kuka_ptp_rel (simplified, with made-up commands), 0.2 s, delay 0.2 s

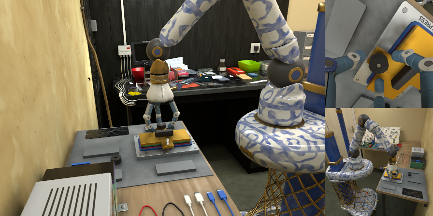R joints 16 23 -9 115 6 42 -106, 436 -159 56, 0 1 -100, 21 98 1, 54, tips 0 -32 147, 27 16 147, -35 22 148. Torso joints 490. Base. Camera 748 570 418, -37 -86 -36, -91 41 -3

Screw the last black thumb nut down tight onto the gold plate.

PTP_REL {A1 -0.68, A2 -1.43, A3 0.14, A4 -2.44, A5 -0.73, A6 3.85, A7 0.74}
GRIP(46.1)
SET_middle({middle_x 6.2, middle_y -3.9, middle_z 0.2})
